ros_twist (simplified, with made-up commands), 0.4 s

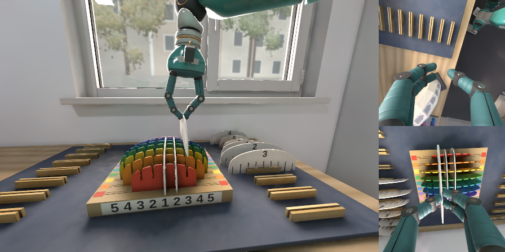R 516 104 182, -3 8 -100, -34 94 8, 0, tips 0 -8 145, 12 8 146, -12 7 147. L 244 477 259, 5 2 -100, -90 -44 -6, 20, tips 0 19 145, 12 -18 147, -12 -18 147. Base. Head 12 12. Camera 189 19 219, 96 20 -21, 21 -98 0

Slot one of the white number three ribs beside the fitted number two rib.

right_twist: {linear: {x: 0.001, y: 0.000, z: -0.054}, angular: {x: 0.00, y: 0.00, z: 0.00}}
right_gripper: {position: 0.000}
right_thumb: {thumb_x: 0.000, thumb_y: 0.000, thumb_z: 0.000}
right_index: {index_x: 0.000, index_y: 0.000, index_z: 0.000}
right_middle: {middle_x: 0.000, middle_y: 0.000, middle_z: 0.000}
left_twist: {linear: {x: 0.000, y: 0.000, z: 0.000}, angular: {x: 0.00, y: 0.00, z: 0.00}}
left_gripper: {position: 0.020}
left_thumb: {thumb_x: 0.000, thumb_y: 0.000, thumb_z: 0.000}
left_index: {index_x: 0.000, index_y: 0.000, index_z: 0.000}
left_middle: {middle_x: 0.000, middle_y: 0.000, middle_z: 0.000}
cmd_vel: {linear: {x: 0.000, y: 0.000}, angular: {z: 0.000}}
head: {pan: 0.00, tilt: 0.00}
